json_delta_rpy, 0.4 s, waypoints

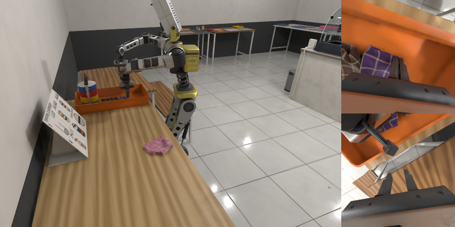R 468 -271 161, 0 1 -100, 100 -3 0, 32. L 427 -131 18, 0 0 -100, -96 -28 0, 2. Base. Camera 247 1592 760, -9 -87 -48, -99 11 0

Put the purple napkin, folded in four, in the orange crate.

{"right": {"position": {"x": 0.1, "y": 0.0, "z": -0.2}}, "left": {"position": {"x": 0.2, "y": 1.1, "z": 7.2}, "rotation": {"roll": 0.0, "pitch": 0.0, "yaw": 0.3}, "grip": 0.04}}
